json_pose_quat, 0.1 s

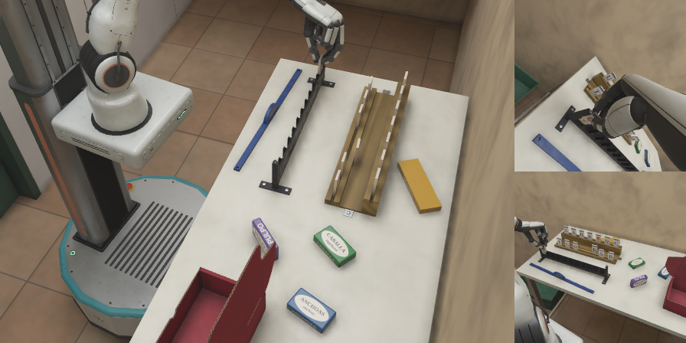R 495 412 117, 13 -32 -94, 98 20 7, 2, tips 22 53 176, 33 76 178, 10 75 178, -15 61 80, -31 59 72. Base. Camera 934 -836 1118, -31 58 -75, 89 45 -2
{"arm": {"position": [0.495, 0.412, 0.117], "rotation": [0.153, 0.629, 0.758, -0.082], "gripper": 0.002, "thumb": [0.022, 0.053, 0.176], "index": [0.033, 0.076, 0.178], "middle": [0.010, 0.075, 0.178], "ring": [-0.015, 0.061, 0.080], "little": [-0.031, 0.059, 0.072]}, "base": [0.000, 0.000, 0.000]}

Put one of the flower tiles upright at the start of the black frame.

{"arm": {"position": [0.494, 0.412, 0.112], "gripper": 0.000, "thumb": [0.023, 0.067, 0.172], "index": [0.032, 0.069, 0.175], "middle": [0.009, 0.067, 0.174], "ring": [-0.015, 0.062, 0.079], "little": [-0.030, 0.059, 0.073]}}
